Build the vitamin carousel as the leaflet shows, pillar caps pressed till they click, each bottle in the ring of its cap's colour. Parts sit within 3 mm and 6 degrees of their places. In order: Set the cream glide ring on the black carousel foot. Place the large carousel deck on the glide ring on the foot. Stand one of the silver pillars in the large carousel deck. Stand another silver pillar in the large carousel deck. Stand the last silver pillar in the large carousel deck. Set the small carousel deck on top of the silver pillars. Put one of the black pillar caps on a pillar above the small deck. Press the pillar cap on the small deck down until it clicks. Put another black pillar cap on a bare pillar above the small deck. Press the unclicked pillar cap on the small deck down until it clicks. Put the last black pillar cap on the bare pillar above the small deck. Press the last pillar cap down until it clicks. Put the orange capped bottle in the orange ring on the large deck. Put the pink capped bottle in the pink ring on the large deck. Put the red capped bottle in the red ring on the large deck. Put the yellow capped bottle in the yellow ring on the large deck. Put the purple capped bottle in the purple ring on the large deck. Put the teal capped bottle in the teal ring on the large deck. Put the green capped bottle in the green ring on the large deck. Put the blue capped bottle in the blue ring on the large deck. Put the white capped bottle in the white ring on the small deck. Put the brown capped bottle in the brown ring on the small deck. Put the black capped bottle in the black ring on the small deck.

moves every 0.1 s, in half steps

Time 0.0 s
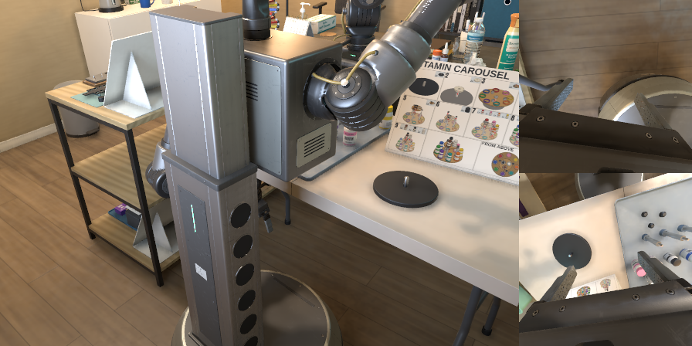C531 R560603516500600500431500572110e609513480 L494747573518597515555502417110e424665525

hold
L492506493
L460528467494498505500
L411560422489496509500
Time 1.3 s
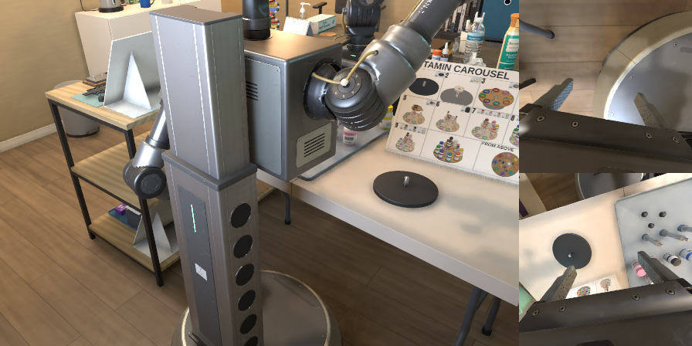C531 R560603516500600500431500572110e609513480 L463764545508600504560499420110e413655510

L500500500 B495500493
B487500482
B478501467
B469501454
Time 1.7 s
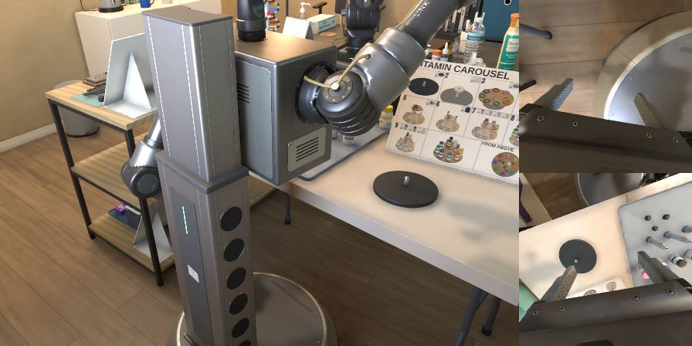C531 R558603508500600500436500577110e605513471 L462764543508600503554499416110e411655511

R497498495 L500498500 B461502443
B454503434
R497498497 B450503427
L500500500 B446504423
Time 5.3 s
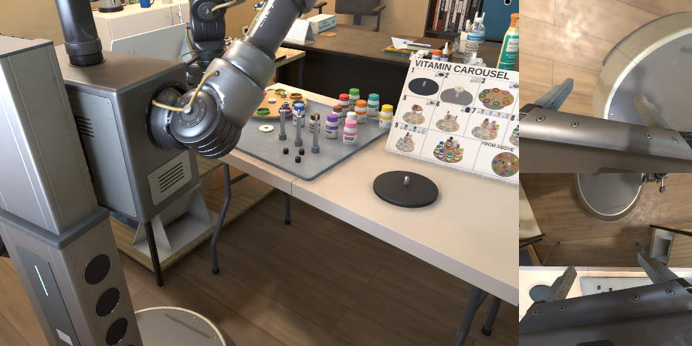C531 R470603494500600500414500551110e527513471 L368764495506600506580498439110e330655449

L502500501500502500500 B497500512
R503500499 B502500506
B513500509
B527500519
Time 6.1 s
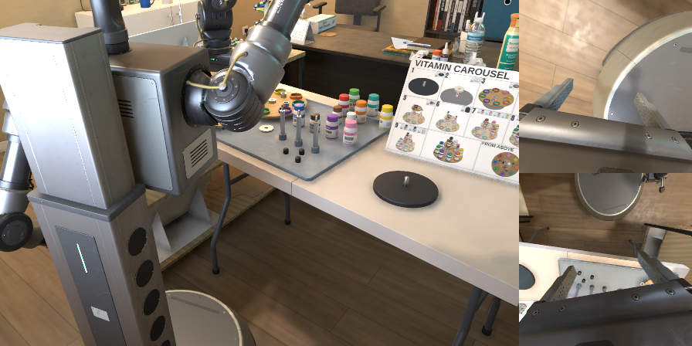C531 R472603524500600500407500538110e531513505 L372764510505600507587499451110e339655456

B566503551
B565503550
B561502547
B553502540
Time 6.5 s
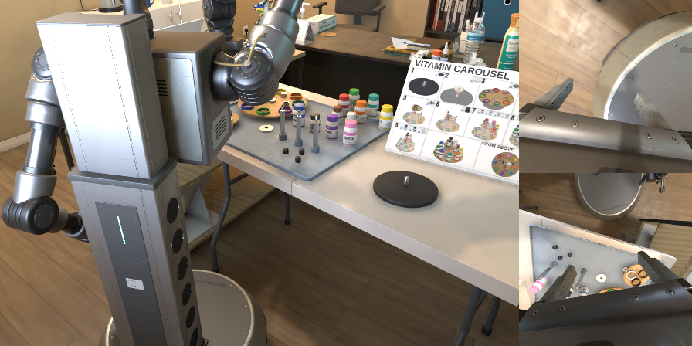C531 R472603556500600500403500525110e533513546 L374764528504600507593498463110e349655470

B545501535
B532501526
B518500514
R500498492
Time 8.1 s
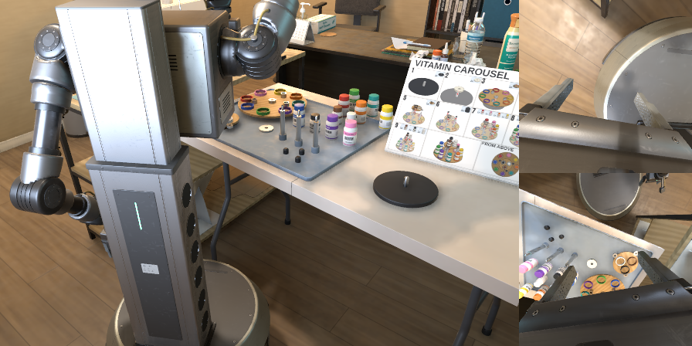C531 R470591569500600500402500519110e531504567 L374753536504600508595498469110e354646478

R500444500e502448494 L501446498e499450496
R500450500e501452498 L500452500e500452500
R500454500e499454502 L500454500e499452502
R500454500e499452502 L499452502e500452500
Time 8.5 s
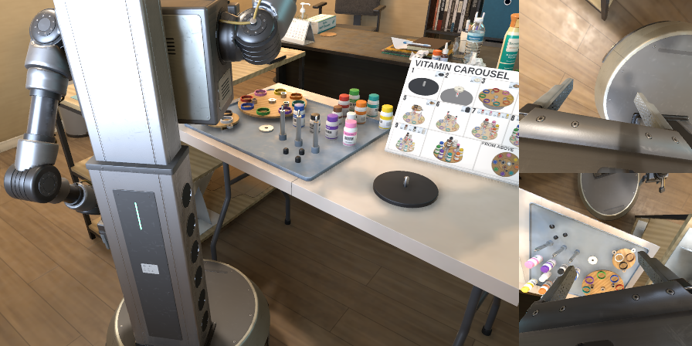C531 R470582569500600500402500519110e531494567 L374743536504600508595498470110e354636478

R500452500e500452500 L500450500e500452500
R500452500e500452500 L500452500e500452500
R500452500e500452500 L501452498e500452500
R500450500e500452500 L500452500e500452500
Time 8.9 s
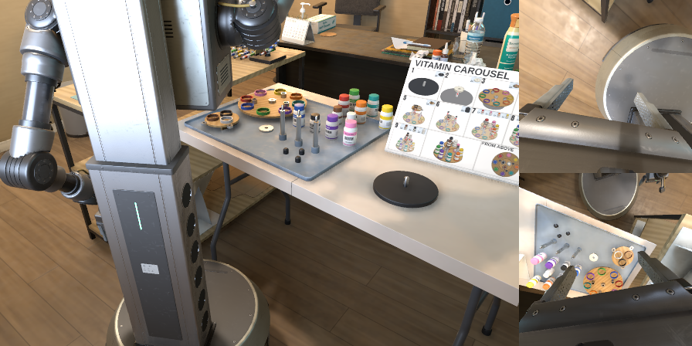C531 R470572569500600500402500518110e531485567 L374734535504600508595498469110e354627477

R500452500e500452500 L500452500e500452500
R500454500e499454502 L500454500e499454502
R501454498e499454502 L500454500e500454500
R500456500e499454502 L500454500e502454501
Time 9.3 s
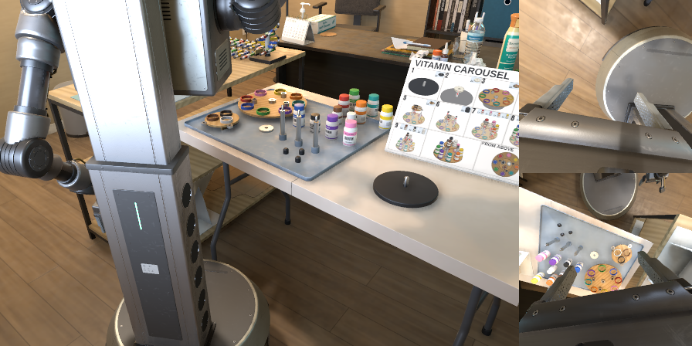C531 R470563569500600500402500518110e531476567 L374725536504600508595498469110e354618478

R500454500e500452500 L500454500e500454500
R500452500e500452500 L500452500e500452500
R500452500e500452500 L500452500e500452500
R500452500e500452500 L500452500e500452500
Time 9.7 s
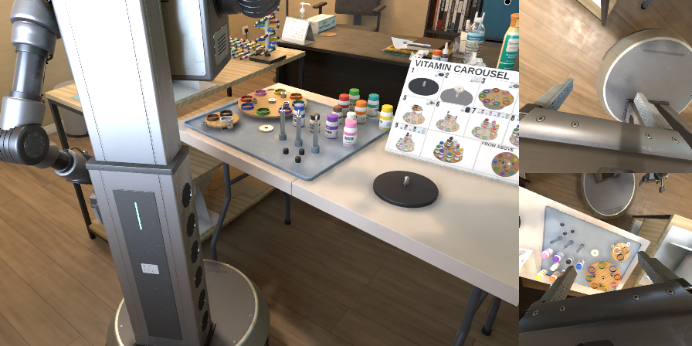C531 R470554569500600500402500518110e531467567 L374716536504600508595498470110e354609477

R500452500e500452500 L500452500e500452500
R500452500e500452500 L500454500e500454500
R500454500e500454500 L500454500e500454500
R500454500e500454500 L500454500e500454500
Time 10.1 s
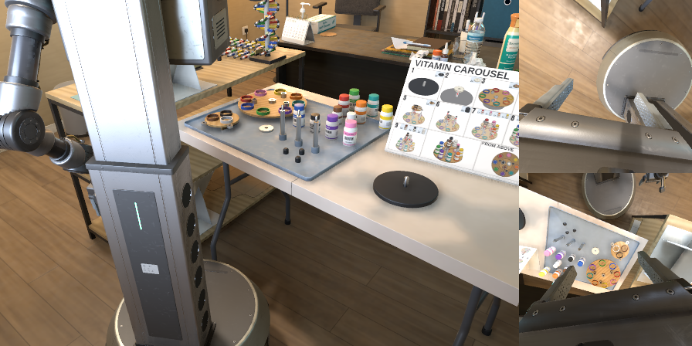C531 R470547569500600500402500518110e531458567 L374708535504600508595498470110e354600477

R500456500e499454502 L500454500e500454500
R500460500e498456506 L500460500e501456504
R500470500e497462510 L500470500e502462507
R500480500e498476508 L500480500e502474507
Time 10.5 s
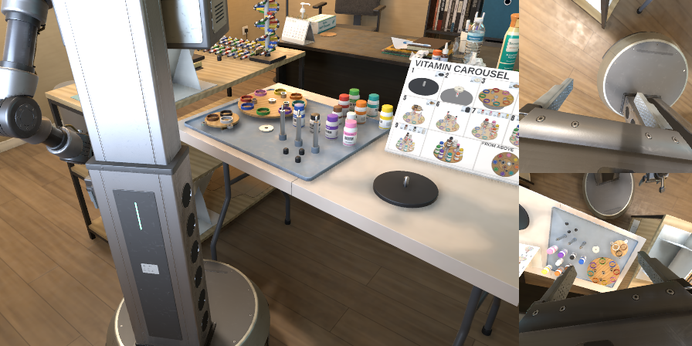C531 R470539569500600500402500518110e531450567 L374700536504600508595499469110e354592478

Re499488502
hold
hold
hold
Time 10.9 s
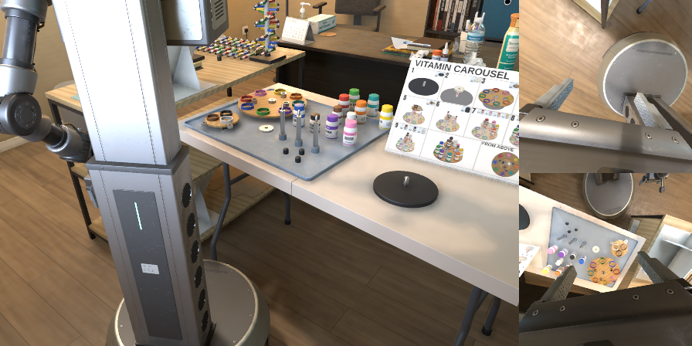C531 R470538569500600500402500518110e531448568 L374699535504600508595498470110e354590478

hold
R501506503500504500500
R505518504500510500500
R512536508500522500500
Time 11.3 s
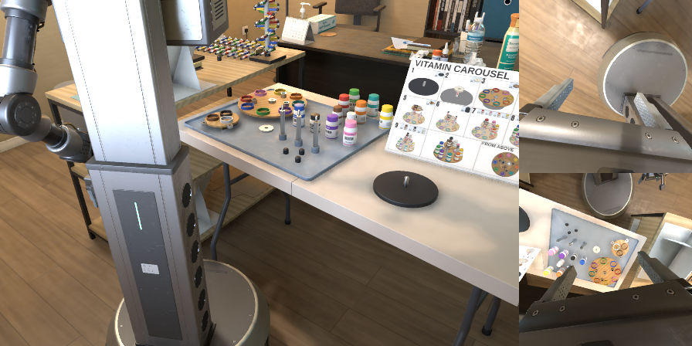C531 R471540569500600500403500522110e531449569 L374699535504600508595498470110e354590478

R515550511500532500500
R519562514500538500500e501536532
R520568517500542500500e490514518
R520568517500544500500e478492504
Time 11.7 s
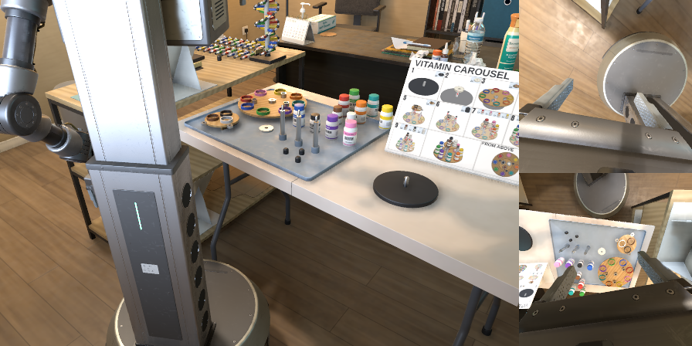C531 R474552572500600500411500546110e531455574 L374699536504600507595499470110e354590478

R519568514500544500500e475494507
R519568512500542500500e485522522
R521570515500542500460
R522570517500542500460
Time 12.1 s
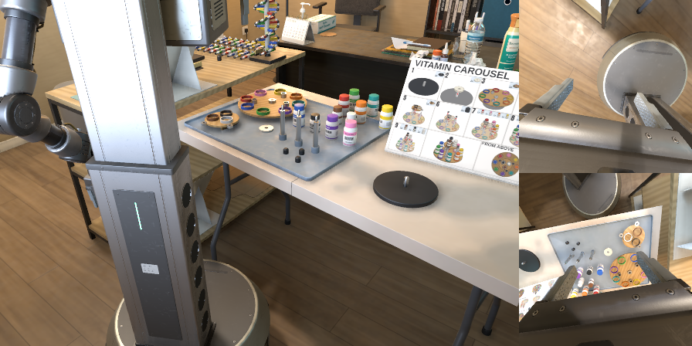C531 R478565575500600499428500569099e528457577 L374699535504600508595498470110e354590478

R522570517500544500461
R521570515502544501500
R519568514502544501500
R519570514501544498500e505560531
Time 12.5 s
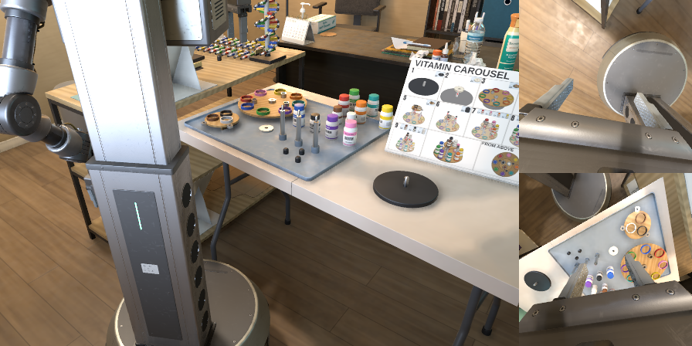C531 R482579578500600500451500587067e530470585 L374699535504600508595498469110e354590478

R520570517501544498500e504558526
R520570517500542500500e510560522
R518568516502542501500
R519568514500542500500
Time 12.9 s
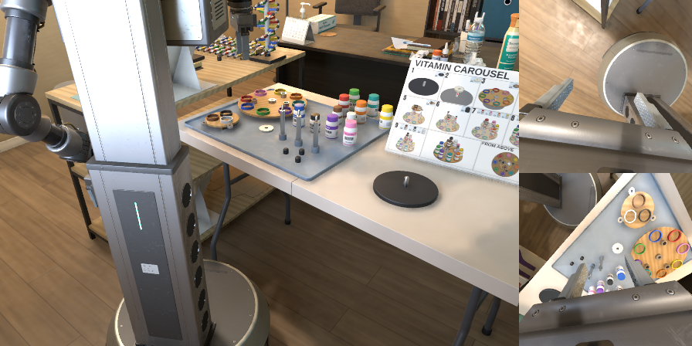C531 R485592581500600500477500597067e531482589 L374699535504600508595498470110e354590478

R519570514500544500500e529588513 L500500500
R520570517500544500500e537590508
R520570517502542501500e530584503
R520570517503542499500e530588499
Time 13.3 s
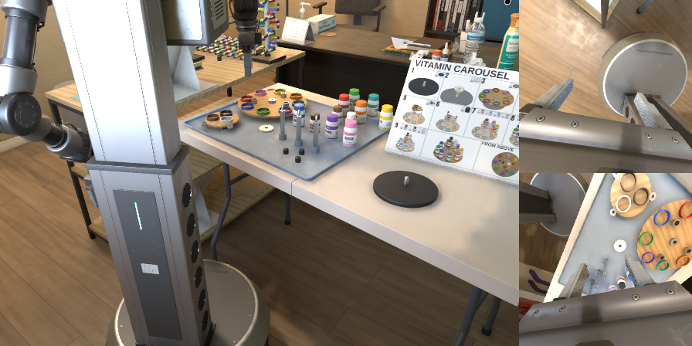C531 R488604584500600499502501600067e537497591 L374699536504600508595498470110e354590478

R518570516501544498500
R516568516500544500500
R518570516500544500500
R518570516502542501500
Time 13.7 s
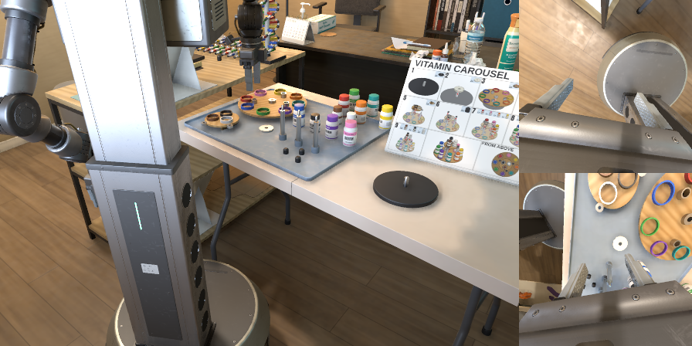C531 R492619587500600499534501594067e541512590 L374699536504600508595498470110e354591478

R520570517502542501500
R518570516502542501500e523574480
R518570516500544500500e522576477
R518570516500544500500
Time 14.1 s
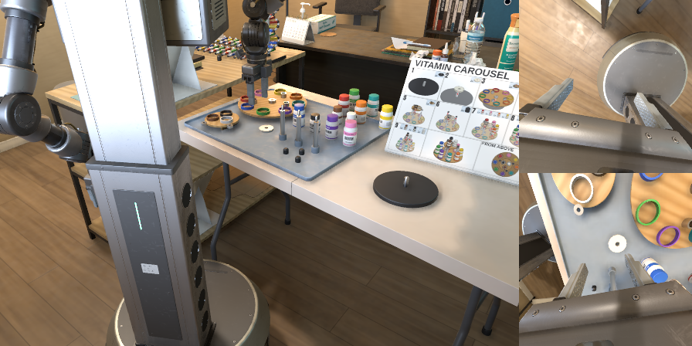C531 R496633591500600499559500580067e545526587 L374699535504600508595498469110e354590478

R520570517500544500500
R518570516502542501500
R518570516502542501500
R516566516501540498500
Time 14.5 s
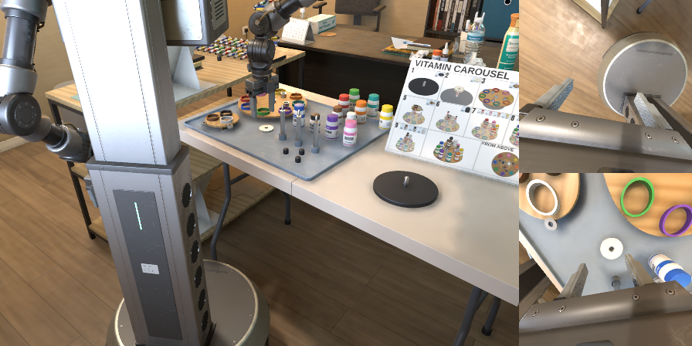C531 R499646594500600500579500561067e546537584 L374699536504600508595498470110e354590478

R516560516500538500500
R511548512500530500500
R508532507502520501500
R503516503
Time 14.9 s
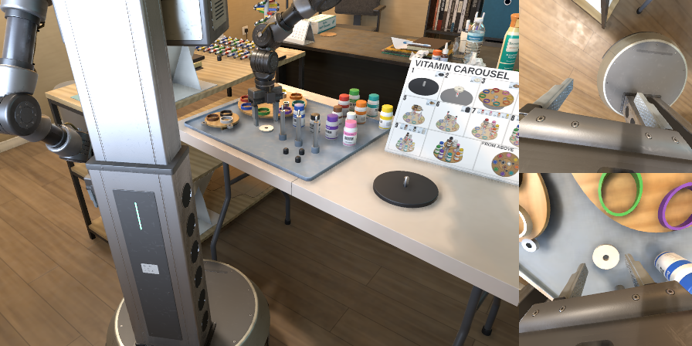C531 R501655596500600500589500546067e546544581 L374699536504600508595498470110e354590478

hold
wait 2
R497504501
R499510502
R497520501
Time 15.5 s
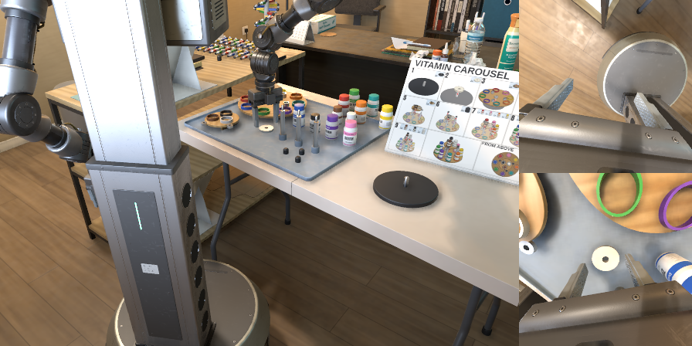C531 R501656596500600500589500545067e545545581 L374699535504600508595498469110e354590478

R499526502
R500524500
R500516500
R500508500
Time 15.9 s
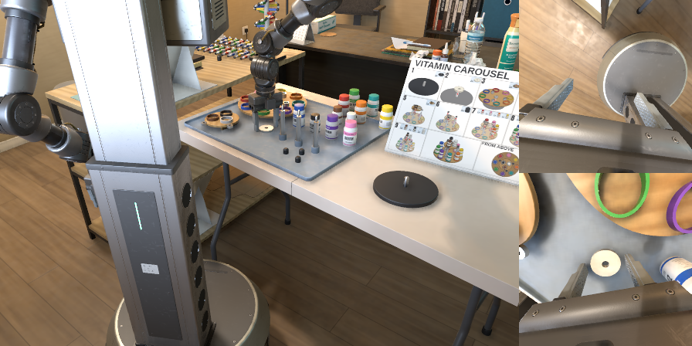C531 R501660596500600500589500545067e544548581 L374699536504600508595498470110e354590478

hold
hold
R500500500500500500476
hold
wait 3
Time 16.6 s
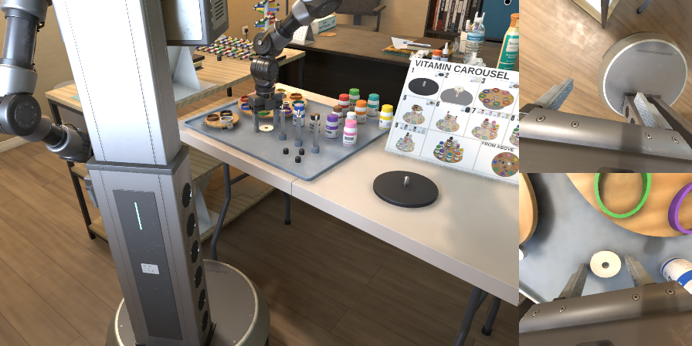C531 R501660596500600500589500546065e544548581 L374699536504600508595498470110e354590478

hold
hold
hold
R500496500
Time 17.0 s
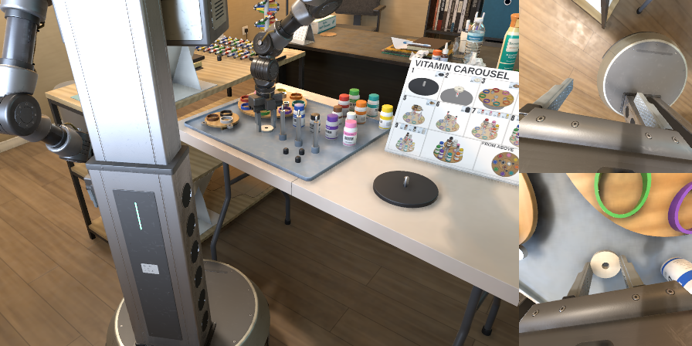C531 R501660596500600500589500546048e544548581 L374699536504600508595498470110e354590478

R500486500500500500494
R500470500
R503440499500504500500
R508414496500506500500
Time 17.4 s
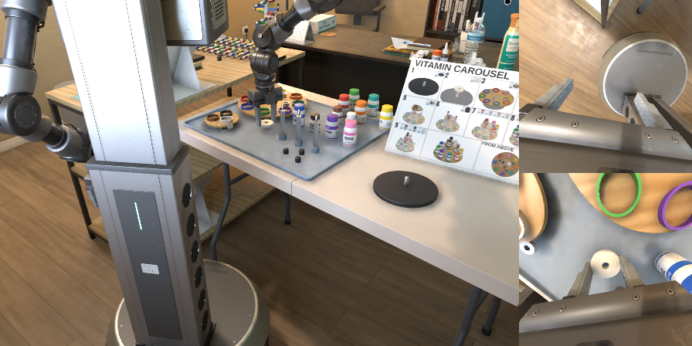C531 R501653596500600500590500544047e546545581 L374699536504600508595498470110e354590478

R516394488500512500500e539424502
R527390481498516499500
R545392470498520499500
R561406458498522499500
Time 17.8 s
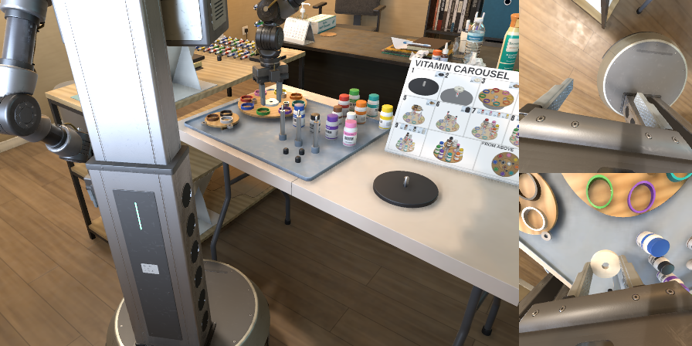C531 R507632592500600500594500535047e555530580 L374699536504600508595498470110e354590478

R580432445498522499500
R593460437498520499500
R601486433498520499500
R601502431500520500500e581490395
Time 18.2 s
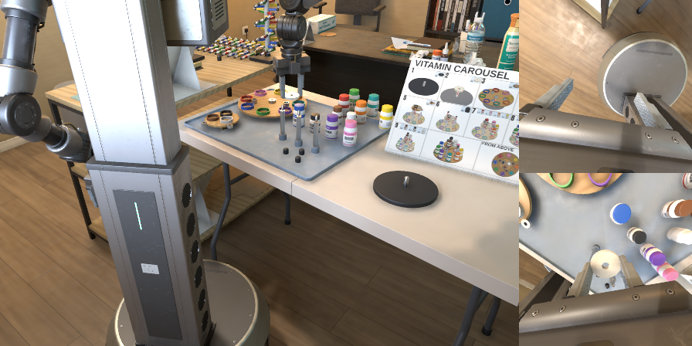C531 R523625582500600500597500523047e571523565 L374699536504600508595498469110e354590478

R598514428500522500500e575496389
R597518424500522500500e566496384
R592520420500520500500e560502376
R590520419500520500500e552508368
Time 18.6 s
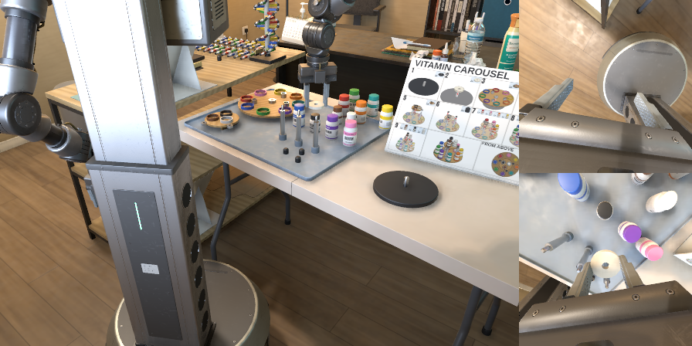C531 R543629566500600500600500508047e584522543 L374699536504600508595498470110e354590478

R588520414500520500500e541510364
R586520412501522498500e534500366
R583522409501520498500e525490374
R577524409500520500500e515486385
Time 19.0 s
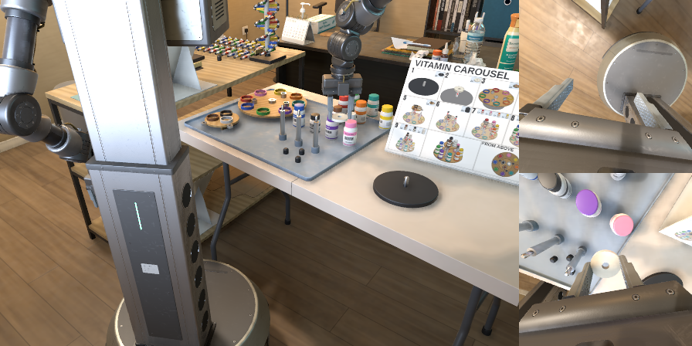C531 R560633550500600500600500495047e591523518 L374699535504600508595498470110e354590478

R574524404500520500500
R570526403500522500500
R569526400500522500500
R567526399500520500500
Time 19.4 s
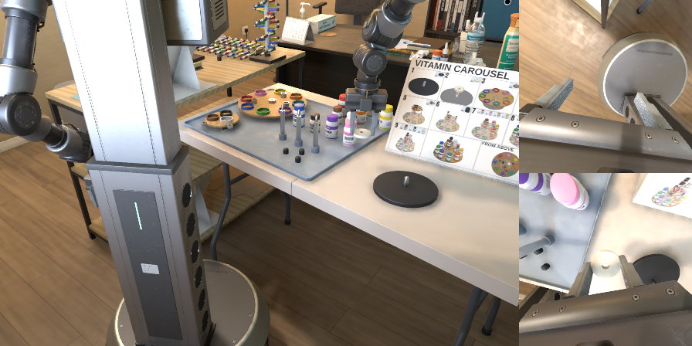C531 R572637534500600500598500482047e592520499 L374699535504600508595498469110e354590478

R564526396501520498500
R560528395501520498500
R559528393500520500500
R556528394500520500500e498486474
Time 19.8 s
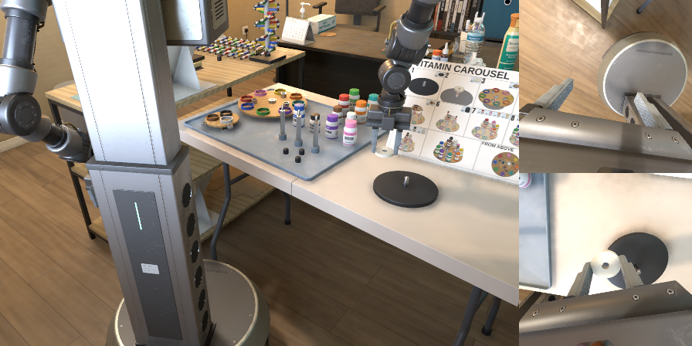C531 R585643511500600500595500468047e591517487 L374699535504600508595498470110e354590478

R552528401500520500500e501490490
R547526410500518500500e504498501
R536522434500514500500
R523514455
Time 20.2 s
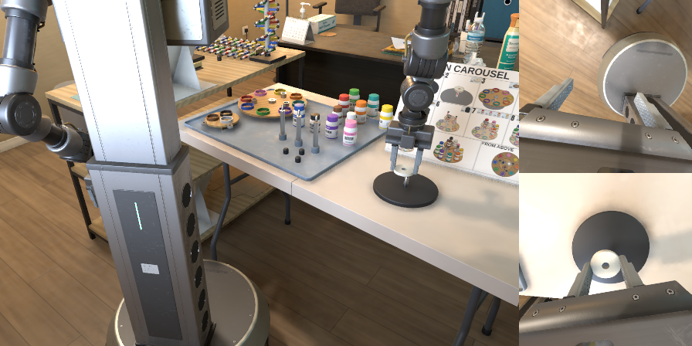C531 R593648496500600500591500458047e590516486 L374699536504600508595498470110e354590478

R510508480501504498500
hold
R500500500
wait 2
R502500501
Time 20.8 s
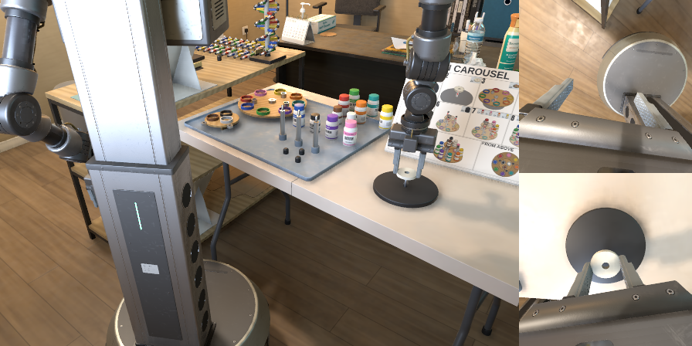C531 R594649494500600500590500457047e591517487 L374699535504600508595498470110e354590478

R503504503
R503508505
R503512505
R501512504
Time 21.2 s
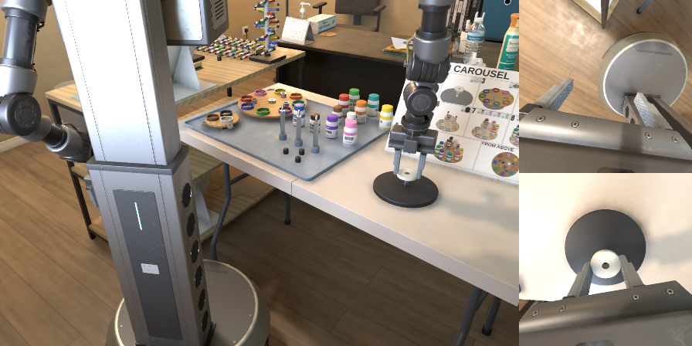C531 R595650495501600500590500457047e591518488 L374699535504600508595498469110e354590478

R501512503
R500512500
R500512500
R498512499
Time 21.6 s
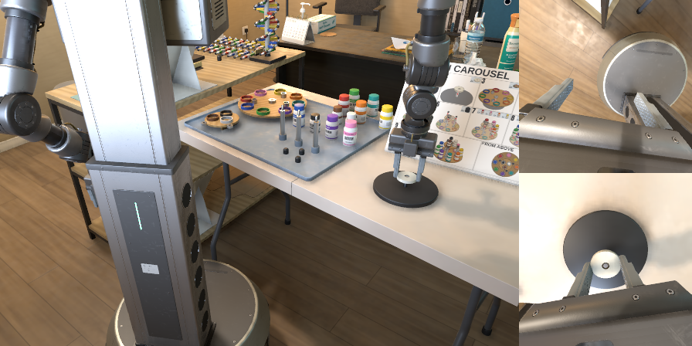C531 R595653495501600500590500457047e591520490 L374699535504600508595498469110e354590478

R500512500
R500514500
R500514500
R498512499
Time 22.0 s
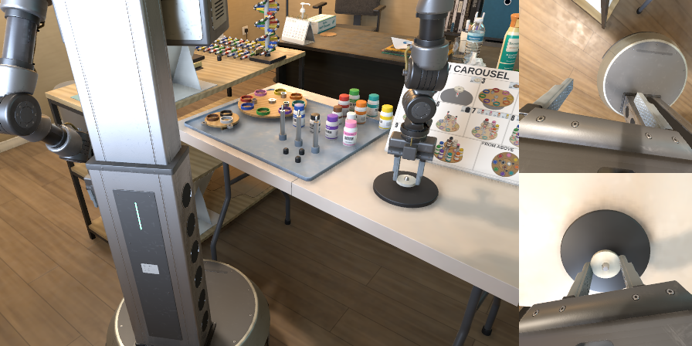C531 R595655495500600500590500457047e591523492 L374699535504600508595498469110e354590478

R500512500
R500512500
R500512500500500500515
R499508502
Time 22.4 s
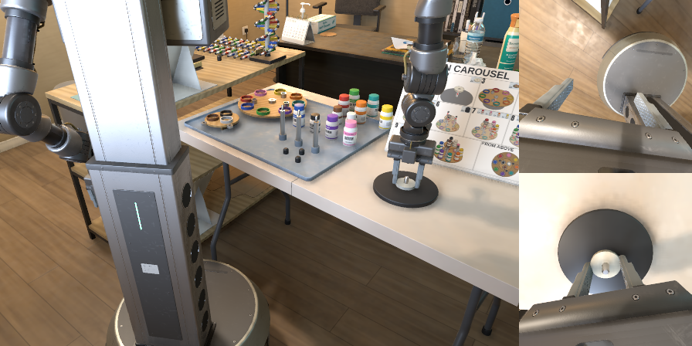C531 R595658495500600500590500457047e591525493 L374699535504600508595498470110e354590478

R500504500
hold
hold
R500500500
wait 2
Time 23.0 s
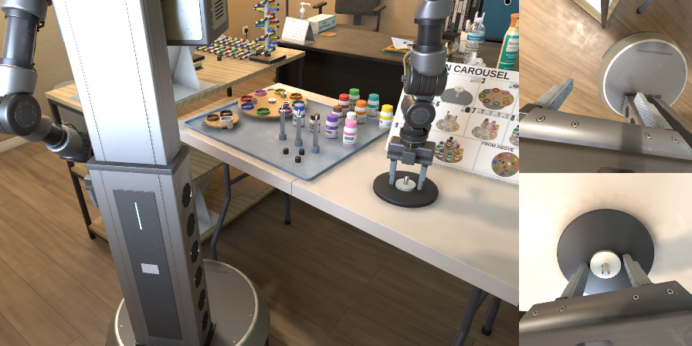C531 R595658495500600500590500457062e591526494 L374699535504600508595498470110e354590478

R497486501
R496470507
R486444525
R473432546
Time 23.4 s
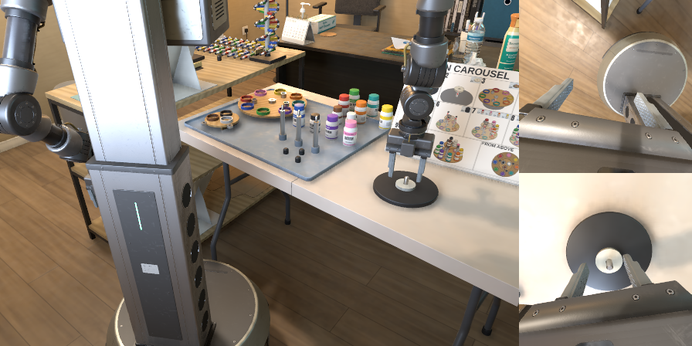C531 R593652498501600500590500457062e591521490 L374699535504600508595499469110e354590478

R458432573
R448444593
R442462605
R441476609
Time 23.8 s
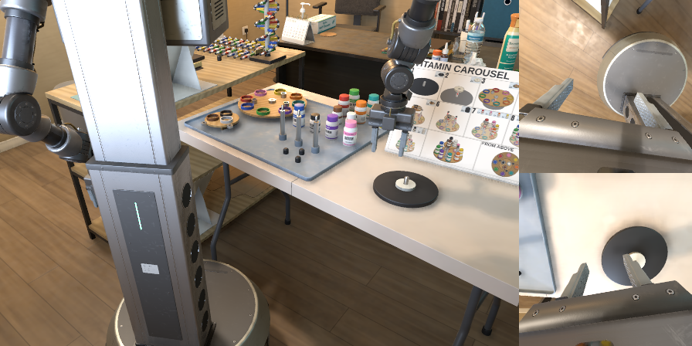C531 R583642515501600500590499457062e591515487 L374699535504600508595498470110e354590478

R437484612
R437488612499500502483
R436490612
R436490612
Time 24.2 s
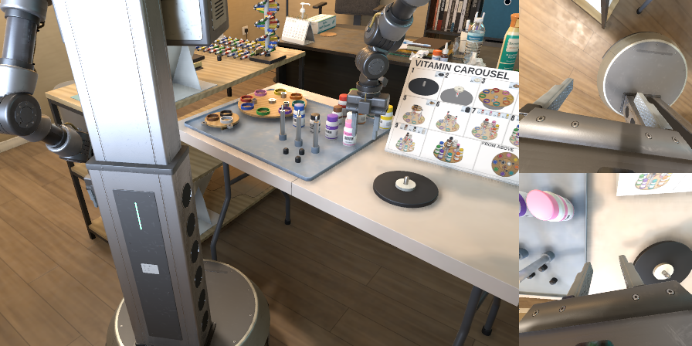C531 R571639536500600500590500457045e592521498 L374699535504600508595499470110e354590478

R436492612500500500500
R437492612
R437494612
R437494612
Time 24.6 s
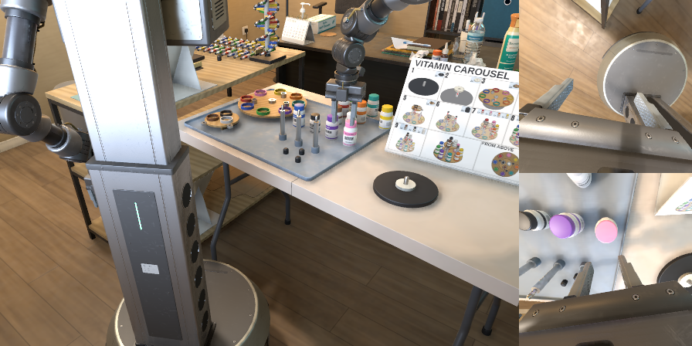C531 R560638557500600500590500457045e591530516 L374699535504600508595499469110e354590478

R436494612
R436494612
R438496611
R437498612
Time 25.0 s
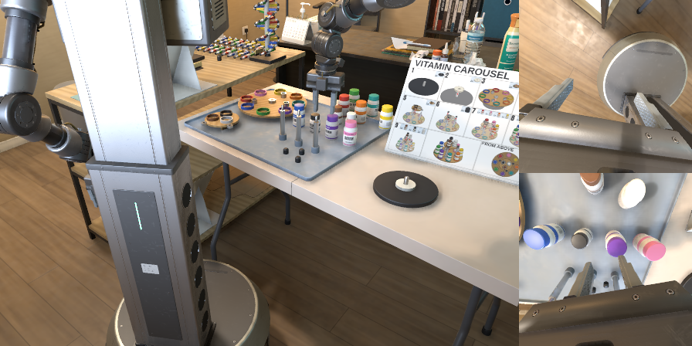C531 R547637578500600500590500457045e584536536 L374699536504600508595499469110e354590478

R437498612e446516611
R438498611
R438498611
R436500612
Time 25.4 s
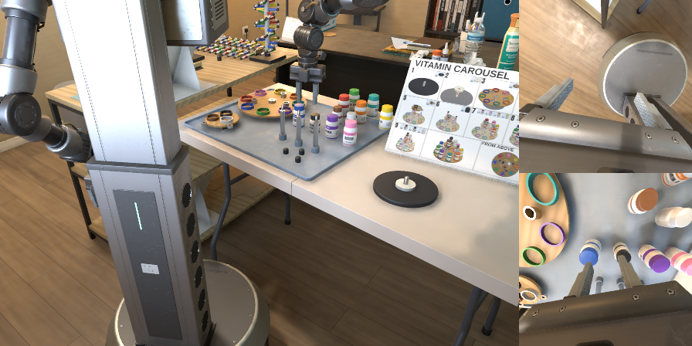C531 R537637596500600500590500457045e573539557 L374699536504600508595499470110e354590478

R436500612
R438502611
R438504611
R438504611
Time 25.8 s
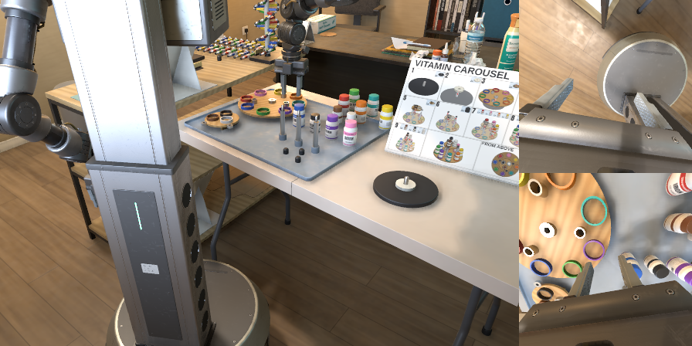C531 R523637620500600500590500457045e557541574 L374699536504600508595499470110e354590478

R438508611
R438514611
R444526600
R452534588e348512557
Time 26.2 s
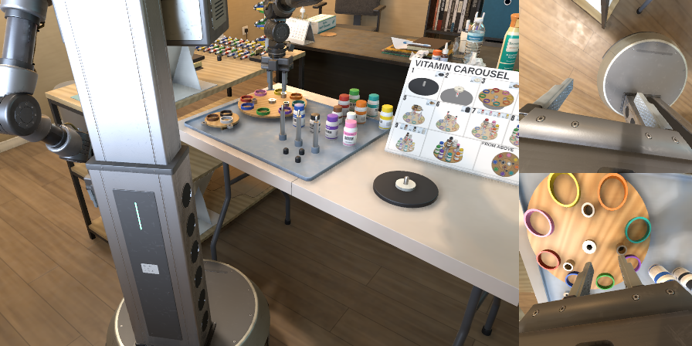C531 R512641640499600499590500457045e533543588 L374699536504600508595498470110e354590478

R468538561e367516538
R484532537e398520518
R496524513e444520504
hold
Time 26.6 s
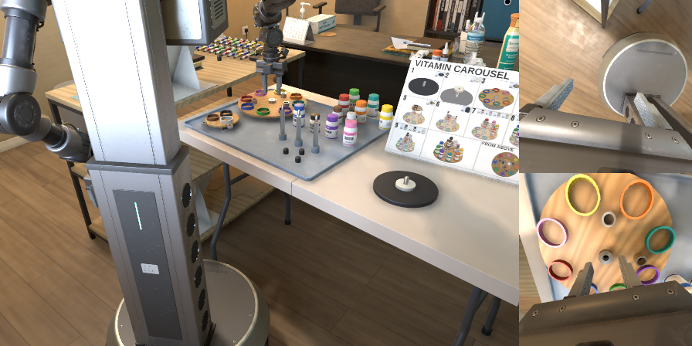C531 R508646646500600500590500457045e512546593 L374699535504600508595498469110e354590478

hold
hold
hold
R500508500
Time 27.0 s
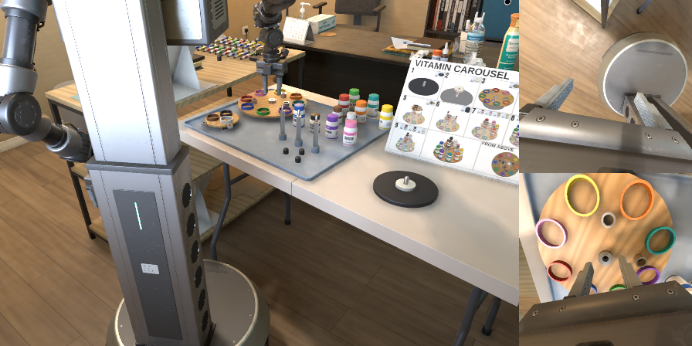C531 R508646646500600500590500457045e512547593 L374699536504600508595498469110e354590479

R500516500
R499532497
R498538499
R498536499
